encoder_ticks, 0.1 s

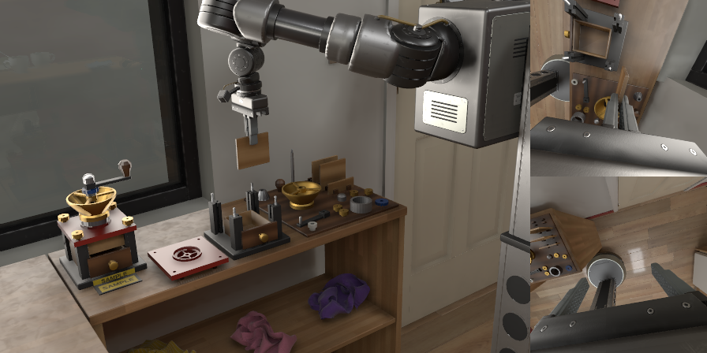R joints 130 40 -114 119 -78 28 165, 454 -282 368, 0 0 -100, 0 -100 0, 110. L joints 113 45 -123 102 -71 13 55, 519 367 231, 0 -1 -100, 100 1 0, 5. Torso joints 798. Base. Camera -781 1090 674, 81 -47 -35, -52 -85 -5
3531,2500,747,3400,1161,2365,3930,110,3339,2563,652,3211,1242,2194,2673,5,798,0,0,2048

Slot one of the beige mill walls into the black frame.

3531,2501,747,3400,1161,2364,3930,110,3366,2637,616,3227,1233,2180,2604,0,798,0,0,2048
